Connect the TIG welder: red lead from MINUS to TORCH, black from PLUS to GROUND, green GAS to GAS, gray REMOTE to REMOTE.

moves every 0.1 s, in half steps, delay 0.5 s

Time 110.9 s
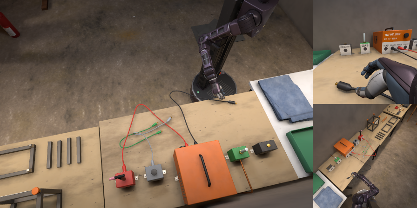C564 R610801413567569473476486404030t513518605i520561605m505561605r492534555l482533550e582769515

hold
R503498500
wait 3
R517504493
R533508486
R554516479e521524479
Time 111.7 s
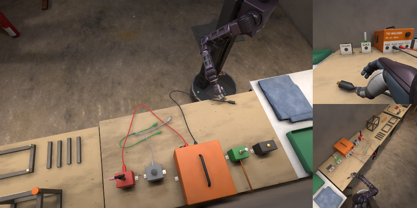C564 R612802413567569472476486404030t513518605i520561605m505561605r492534555l482533550e584771514

R562522477e526526475
R561534478e528526475
R549540483e523520477
R533542489e510510481
R519534494t500505500i500495500m500495500e498502486
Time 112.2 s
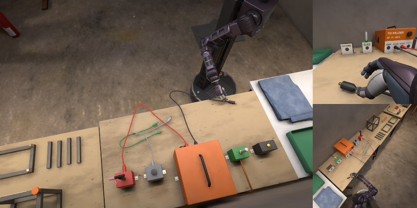C564 R617804411567569472475486404030t513518605i520561605m505561605r492534555l482533550e587773512

R509524498e495500491
Rt500505500i500495500m500495500e496500496
R503504500t499505500i500495500m500495500
Rt499505500i500499500m500495500
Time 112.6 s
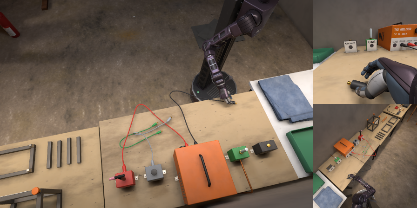C564 R626810408567569472476485404030t513518605i520561605m505561605r492534555l482533550e591777508

Rt499500500m500497500
Rt501510497i499494498m500495498
Rt502519494i499489497m500491496r500500498l500500498
R503490500t502525491i498486496m500488495l501500498
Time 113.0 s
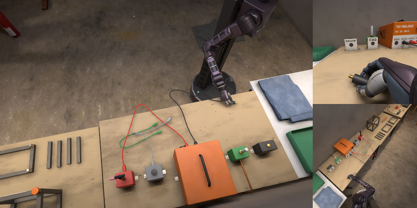C564 R627814407567569472476485404021t513522605i520556606m505556605r492534555l482533550e590777506

R501470501t502521493i498488497m499490496r500500497
R492444494508498500500m499491496l501500498
R475426484523496501500r500500498
R455426473541492501500m500491496r500500498l500500498
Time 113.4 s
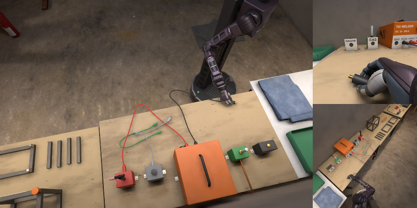C564 R627814407567569472476485404018t513524605i520555605m505553606r492534555l482533550e590777506

R438442467558490499500t502524491i499488496m500490495r500500498l500500498
R429458462567490497500t502525491i498487496m500489495r500500498
R429466462570490491500r500500498l500500498
R429470462567496485500r500500498e449414385
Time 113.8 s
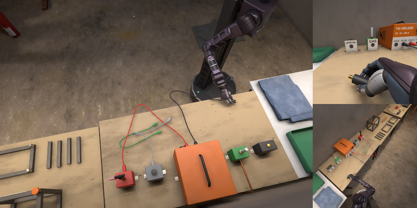C564 R626807407567570475476488404017t513524605i520554606m505552605r492534552l483533547e590777507

R426472462562506480500e459408394
R424476460551524479500e475426421
R426482462538542482500e488456457
R435492467522558489500r499501499l500501499e493486493
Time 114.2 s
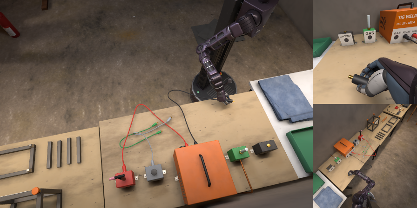C564 R614798401568573506482524405016t513524605i520553606m505552605r492534550l482533545e576767490

R445498474509566498500e492500518
R455502476502570506500
R459502478500572508500
R463504477499572511500
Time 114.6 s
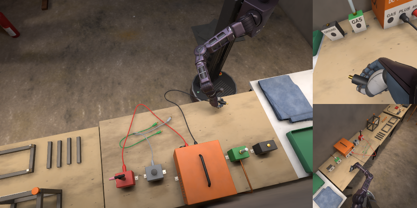C564 R600792395579556525482560422016t513524605i519553606m506552605r492534549l482533544e568751471

R463504477499570511500
R466504474501570510500r500501499l500501499
R466504474502570509500
R467504475502570509500
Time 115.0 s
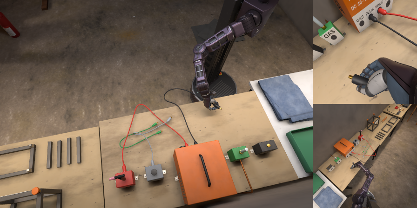C564 R589792387583555490450565443016t513524605i519553606m505552605r491534548l482534544e566750474

R467504475504570510500e511506474
R470502476505564509500e510500467
R476502479504554507500e511498464
R484500485503538503500
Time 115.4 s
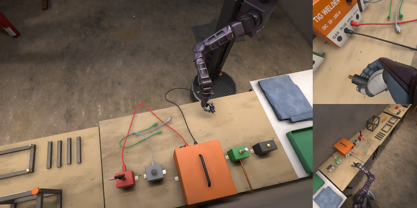C564 R582793382569559459428562468016t513523605i519553606m505552605r491535547l482535543e566750477

R492500494501520501500
hold
hold
R504498502
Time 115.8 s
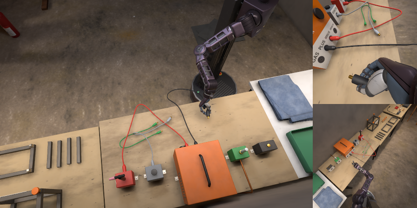C564 R574794376541564435418557505016t513523605i519553606m505552605r491535547l482535543e568752471

B500500501
B499499508
B498498520
B497497536
B496495550
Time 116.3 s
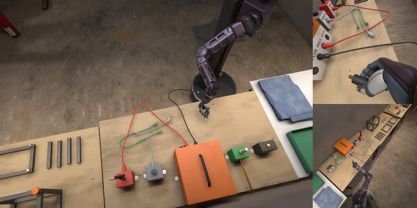C564 R573794375534565432419557513016t513523605i519553606m505552605r491535547l482535543e569752469

B496494562
B495493571
B495493576
B494493578
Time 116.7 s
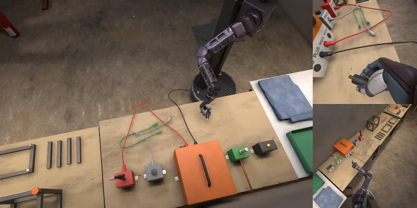C564 R576794374536565433418557511016t513523605i519553606m505551605r491535547l482535543e570752468

B494493576
B494493570
B495494563
B496495552
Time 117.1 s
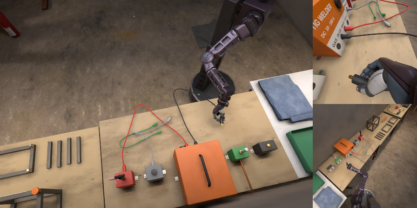C564 R605794362548565441418557495016t513523605i519553606m505551605r491535547l482535543e583752451

B498496538
B499498523
hold
hold
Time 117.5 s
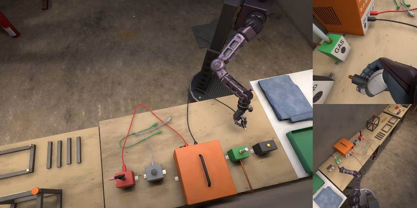C564 R638794356560565453421557478016t513523605i519553606m505551605r491535547l482535543e597752439

hold
hold
hold
hold
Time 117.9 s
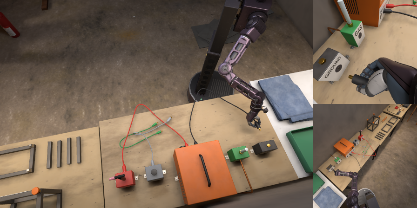C564 R654794356564565459423557470016t513523605i519553606m505551605r491535547l482535543e603752435

hold
R502514496493502498500
R502532485489504497500
R508546464489510497500
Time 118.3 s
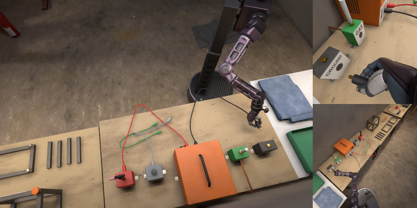C564 R654794356564565459423557470016t513523605i519553606m505551605r491535547l482535543e604752435

R513544446494516500500
R515536444497518500500
R511524455499514501500
R507512478
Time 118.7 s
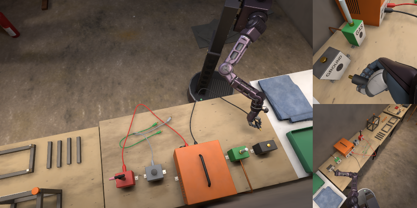C564 R654797354564563456424557469016t513523605i519553606m505551605r491535547l482535543e604754436

R503502492
R501498501500502500500
hold
hold
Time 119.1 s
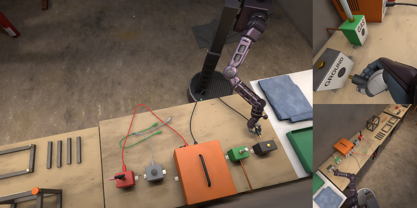C564 R656804345561561449422556474016t513523605i519553606m505551605r491535547l482535543e612756432

hold
R505500493
R507500483
R508500479
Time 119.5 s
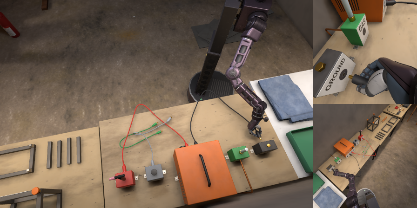C564 R656804343559561448421556476016t513523605i519553606m505551605r491535547l482535543e616757430

R507500481501500501500
R505498485
R504496486
R502498493
hold
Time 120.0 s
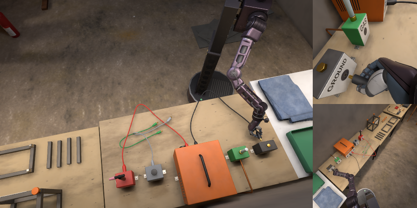C564 R657805341559561447421556476016t513523605i519553606m505551605r491535547l482535543e618756429

hold
R501498501
hold
R503498497t504537482i498481492m499484492r500501500
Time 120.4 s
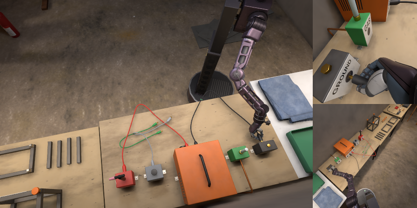C564 R658805338559562448421556476016t513523605i519553606m505551605r491535547l482535543e621755427

R503498492t507546471i497475488m498478487
R506496486t507547470i496475488
R511494485
R512496484i496475488m498478487
R515496484
R516494485499500499500t508547469i496474488m498477487
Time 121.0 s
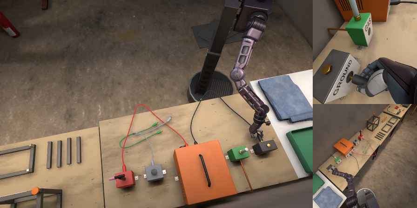C564 R658805337559562448421556476016t513523605i520553606m506551605r491535547l482535543e622755427

R518494481
R520494480
R518494478
R518494478
